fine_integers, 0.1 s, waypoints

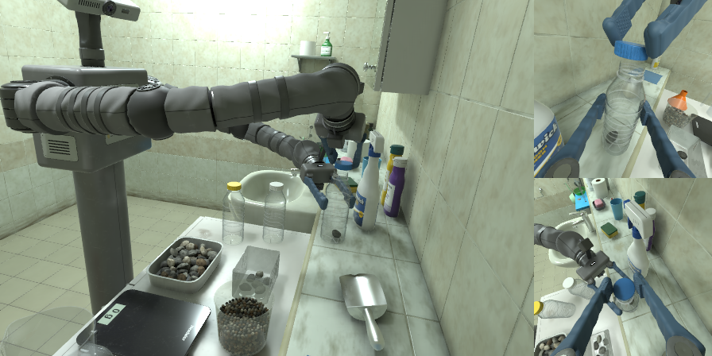R 759 -72 222, 17 71 -69, 97 -23 0, 40. L 755 -77 108, 43 -88 -22, -90 -44 0, 61. Camera 724 -891 430, -18 93 -32, 98 21 6
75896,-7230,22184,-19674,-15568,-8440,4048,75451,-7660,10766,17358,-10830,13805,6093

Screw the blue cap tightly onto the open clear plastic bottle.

75575,-7524,21211,-19681,-15566,-8443,3221,75465,-7585,10746,17349,-10819,13819,5800
